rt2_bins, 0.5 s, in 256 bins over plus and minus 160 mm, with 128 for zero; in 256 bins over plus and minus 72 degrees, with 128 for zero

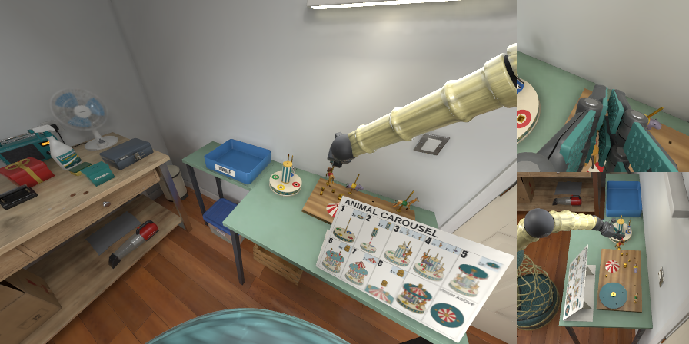R 849 -142 273, 74 -10 -66, -13 -99 0, 4. Camera 134 22 711, 76 21 -62, 27 -96 0

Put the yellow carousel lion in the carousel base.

0 155 211 107 128 128 94 255
